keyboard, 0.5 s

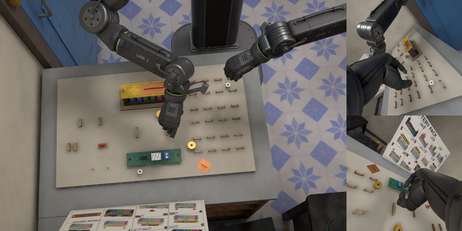R -63 1262 390, -2 100 -9, -28 -9 -96, 6, tips 15 26 91, 15 53 91, 5 36 62, -8 34 55, -18 33 50. L 119 1222 547, -12 98 -14, 96 15 23, 11, tips 12 -23 105, 13 -56 106, 5 -37 62, -8 -34 55, -18 -33 50. Base. Camera 1364, -5 95 32, 100 6 0

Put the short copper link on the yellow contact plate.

R> d66 f35 s71 i4 e15 l2 x1 L> f1
